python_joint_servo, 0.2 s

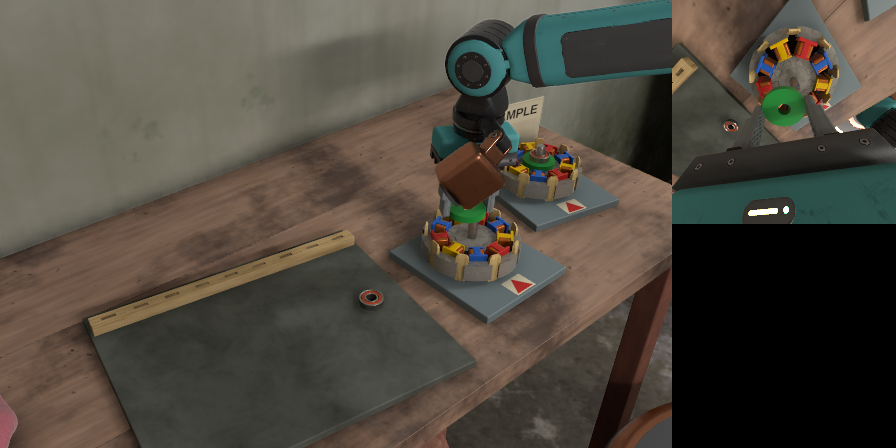R joints 46 -5 114 0 71 -130, 431 -378 118, 0 0 -100, -99 10 0, 55. Camera 855 439 710, -22 -79 -57, -96 27 0
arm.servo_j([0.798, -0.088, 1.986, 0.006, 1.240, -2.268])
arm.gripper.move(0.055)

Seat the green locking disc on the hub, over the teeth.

arm.servo_j([0.837, -0.092, 2.009, -0.002, 1.222, -2.305])
arm.gripper.move(0.045)
